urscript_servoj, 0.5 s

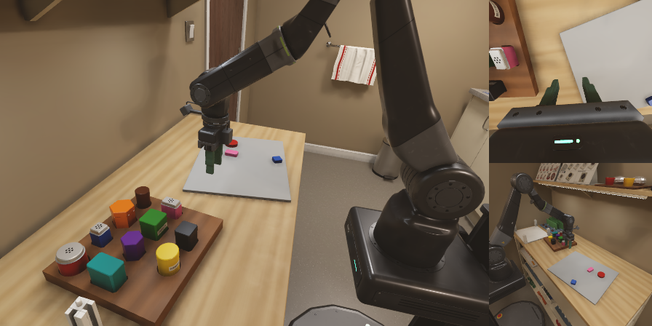R joints 3 41 84 0 56 3, 568 -94 108, 0 0 -100, -10 -99 0, 46. Torso joints 499. Camera 384 537 497, 13 -86 -50, -98 -20 8
servoj([0.0580, 0.7107, 1.4615, 0.0030, 0.9692, 0.0448])
rq_move(149)
set_torso([0.499])

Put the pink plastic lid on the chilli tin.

servoj([0.2854, 0.7966, 1.3361, -0.0021, 1.0104, -0.2093])
